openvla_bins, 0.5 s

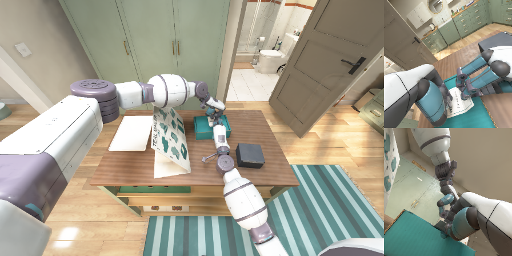R 143 -9 833, 3 -35 94, 2 -94 -35, 0, tips 22 52 152, 30 68 154, 6 70 154. L 147 -56 880, 1 68 74, -97 17 -15, 0, tips 30 -54 100, 26 -59 153, 8 -54 93. Base. Head 0 47. Camera 1547, 0 -68 -73

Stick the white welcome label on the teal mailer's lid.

128 124 127 128 128 128 1 127 122 130 128 132 130 128 130 129 128 128 128 128 128 128 0 128 128 128 128 128 128 128 128 128 128 128 128 128 128
